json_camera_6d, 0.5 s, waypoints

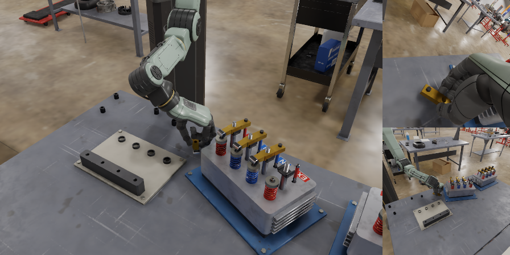R 15 39 1033, 4 79 61, 100 -7 2, 15, tips 19 37 148, 31 72 150, 8 72 150, -13 48 74. Base. Camera 703, -1 -79 -61
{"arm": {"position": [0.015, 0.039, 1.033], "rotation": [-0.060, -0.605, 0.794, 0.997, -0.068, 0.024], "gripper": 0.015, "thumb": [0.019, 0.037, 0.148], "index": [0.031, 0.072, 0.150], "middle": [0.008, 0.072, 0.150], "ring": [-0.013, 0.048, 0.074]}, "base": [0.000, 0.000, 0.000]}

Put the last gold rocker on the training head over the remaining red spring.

{"arm": {"position": [0.033, -0.034, 0.946], "rotation": [0.114, -0.606, 0.787, 0.992, 0.034, -0.118], "gripper": 0.000, "thumb": [0.021, 0.052, 0.144], "index": [0.029, 0.064, 0.147], "middle": [0.007, 0.065, 0.147], "ring": [-0.013, 0.050, 0.068]}, "base": [0.000, 0.000, 0.000]}
